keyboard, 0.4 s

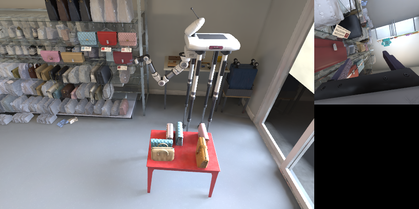R -322 826 1967, -93 33 19, -19 1 -98, 92. Base. Camera 1969, 0 59 81, 100 -1 0

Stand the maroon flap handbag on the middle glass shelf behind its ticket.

esc
